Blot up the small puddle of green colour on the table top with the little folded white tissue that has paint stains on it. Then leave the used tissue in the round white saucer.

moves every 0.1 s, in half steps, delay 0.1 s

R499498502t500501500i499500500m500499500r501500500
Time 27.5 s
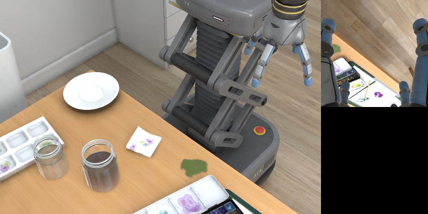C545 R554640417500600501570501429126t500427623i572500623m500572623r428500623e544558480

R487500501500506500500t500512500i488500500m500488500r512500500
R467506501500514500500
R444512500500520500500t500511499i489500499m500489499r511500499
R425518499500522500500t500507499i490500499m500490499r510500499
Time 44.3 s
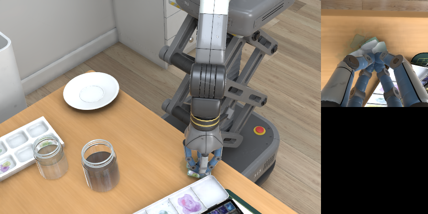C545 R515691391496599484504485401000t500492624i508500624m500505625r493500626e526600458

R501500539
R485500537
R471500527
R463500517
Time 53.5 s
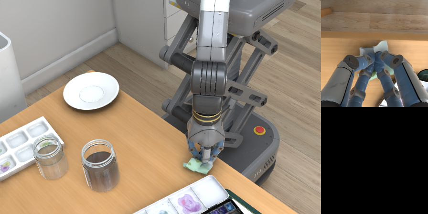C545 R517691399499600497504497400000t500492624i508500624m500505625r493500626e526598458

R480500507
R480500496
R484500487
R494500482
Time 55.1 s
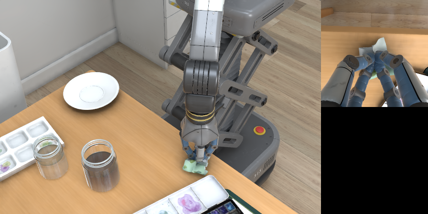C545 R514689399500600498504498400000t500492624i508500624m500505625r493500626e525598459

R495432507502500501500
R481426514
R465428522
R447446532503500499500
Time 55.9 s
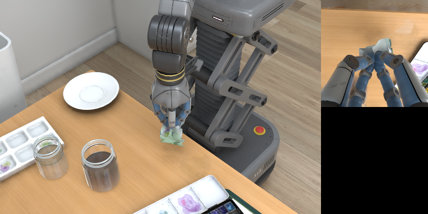C545 R497670408500600499504499400000t500492624i508500624m500505625r493500626e517581466

hold
R501496503502500501500
hold
hold
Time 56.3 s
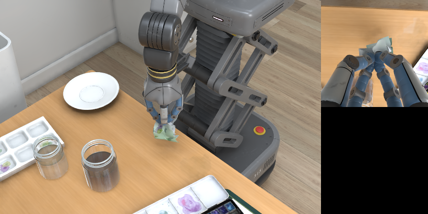C545 R495669409500600500504500400000t500492624i508500624m500505625r493500626e515580467

hold
hold
R499498502
hold
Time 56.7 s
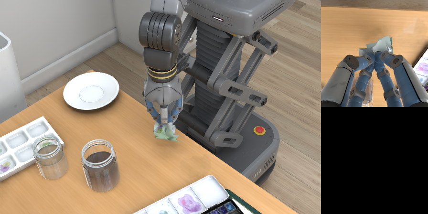C545 R495669409500600500504500400000t500492624i508500624m500505625r493500626e515580467

hold
hold
hold
hold
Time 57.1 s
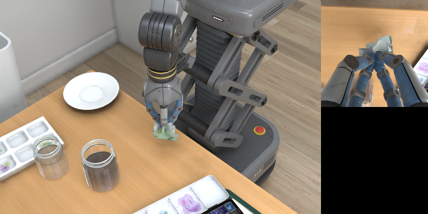C545 R495670409500600500504500400000t500492624i508500624m500505625r493500626e515581467

hold
hold
hold
hold
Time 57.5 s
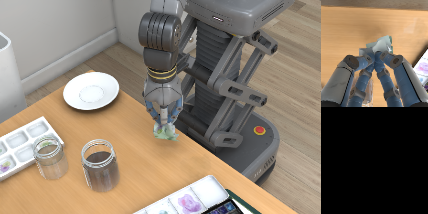C545 R495670409500600500504500400000t500492624i508500624m500505625r493500626e515581467

hold
hold
hold
hold
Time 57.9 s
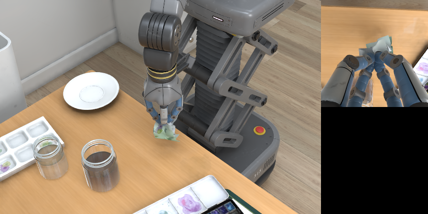C545 R495670409500600500504500400000t500492624i508500624m500505625r493500626e515581467

hold
hold
hold
hold
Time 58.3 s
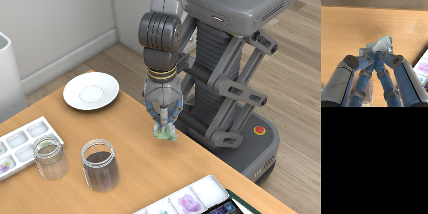C545 R495670409500600500504500400000t500492624i508500624m500505625r493500626e515581467

hold
R483494519
R466492535
R449488550
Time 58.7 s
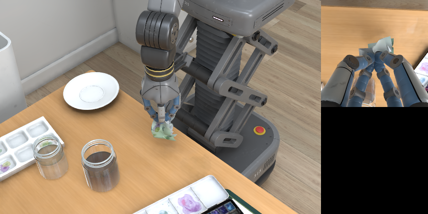C545 R492669411500600500504500400000t500492624i508500624m500505625r493500626e515580467

R438486561
R428484568
R425486571
R424488572
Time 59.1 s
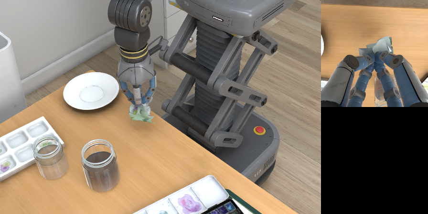C545 R478667424500600500504500400000t500492624i508500624m500506625r493500626e508574474

R423490574
R424492572i464500469
R424498572
R423510570
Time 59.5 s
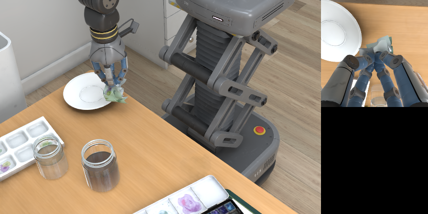C545 R462665439500600500504500400000t500492624i508500624m500506625r493500626e500570482

R428524568
R442550556
R459572541
R476574522
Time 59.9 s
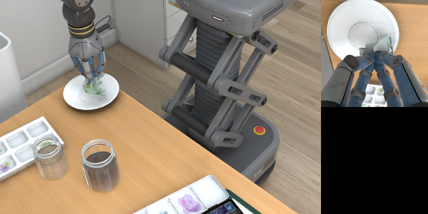C545 R448674452501600500504500400000t500492624i508500624m500506625r494500626e491574487

R490564509
R498546504
R501532503
R502514501
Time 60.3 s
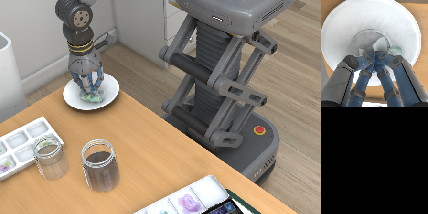C545 R446686454500600500504500400000t500492624i508500624m500506625r494500626e486583486

R502502501
hold
hold
Rt500527480i465500470m500465469r539500466
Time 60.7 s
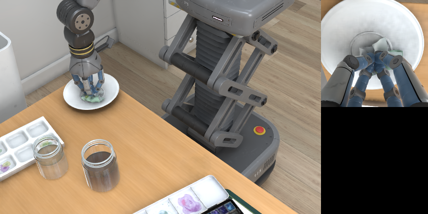C545 R446688454500600500504500400000t500492624i508500624m500506625r494500626e486585486

R499496502t500514489i478500483m500479483r525500480
R499494502t500489498i508500497m500509497r497500495
R501492503t500467499i530500500m500535499r464500499
R501492503t500466500i536500500m500533499r465500498
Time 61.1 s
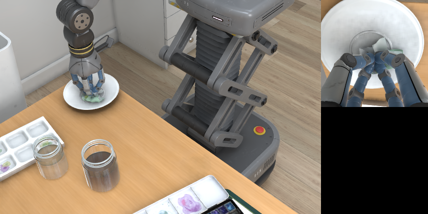C545 R445687454500600500504500400006t500489622i510500621m500508623r492500624e486584486

R502490501t500473500i532500501m500533499r466500499
R502488501i516500500m500516499r484500498
R501482503t500497500
R501468503i501500500m500502500
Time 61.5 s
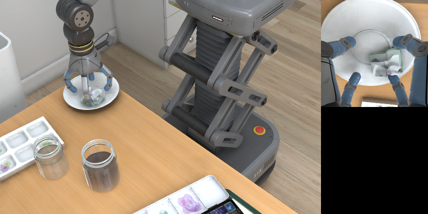C545 R446685454500600500504500400072t500456623i543500623m500542623r458500623e486583486

R499450502
R499430502
R501414503
R501412503
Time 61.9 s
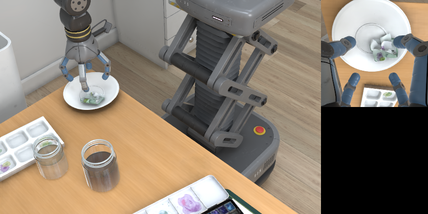C545 R446674454500600500504500400072t500457623i543500623m500543623r457500623e489577488

R501420503
R499450502
hold
hold
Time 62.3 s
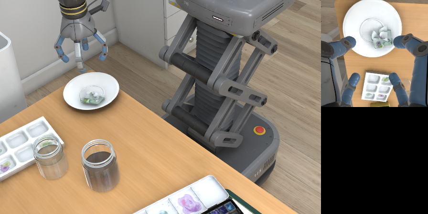C545 R446660454500600500504500400072t500457623i543500623m500543623r457500623e492569491

hold
hold
hold
hold
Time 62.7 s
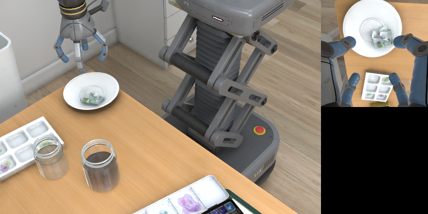C545 R445660454500600500504500400072t500457623i543500623m500543623r457500623e492569491

hold
hold
hold
hold
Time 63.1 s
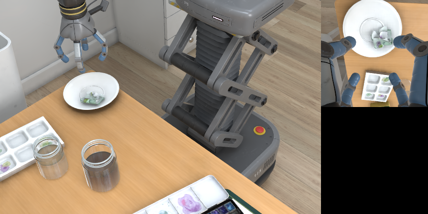C545 R445660454500600500504500400072t500457623i543500623m500543623r457500623e492569491

hold
hold
hold
hold
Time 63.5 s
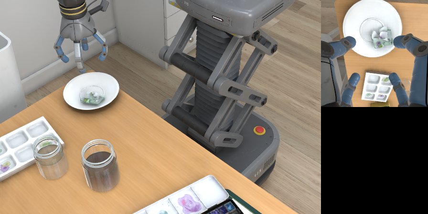C545 R445660454500600500504500400072t500457623i543500623m500543623r457500623e492569491

hold
hold
hold
hold
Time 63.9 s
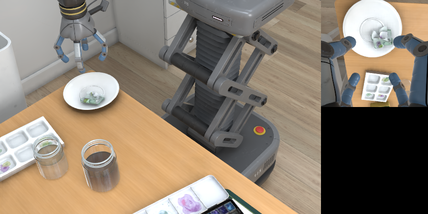C545 R445660454500600500504500400072t500457623i543500623m500543623r457500623e492569491

done
